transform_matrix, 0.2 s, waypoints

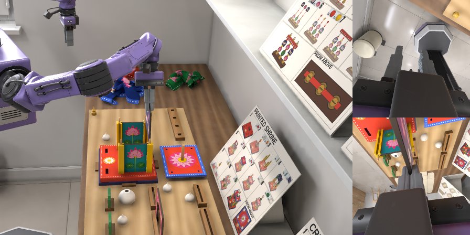R 460 -367 279, -17 -37 -91, 91 -42 0, 5. L 432 287 300, 0 0 -100, -17 -99 0, 32. Base. Camera -248 -1518 1012, 51 71 -50, 83 -55 6
right matrix: 0.388 0.906 -0.171 0.460 0.826 -0.424 -0.372 -0.367 -0.409 0.003 -0.912 0.279; gripper: 0.005
left matrix: 0.985 -0.172 0.003 0.432 -0.172 -0.985 0.001 0.287 0.003 -0.001 -1.000 0.300; gripper: 0.032
base: 0.000 0.000 0.000

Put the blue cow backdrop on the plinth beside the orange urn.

right matrix: 0.388 0.906 -0.170 0.460 0.827 -0.424 -0.370 -0.367 -0.407 0.004 -0.913 0.248; gripper: 0.000
left matrix: 0.985 -0.172 0.003 0.432 -0.172 -0.985 0.001 0.287 0.003 -0.001 -1.000 0.299
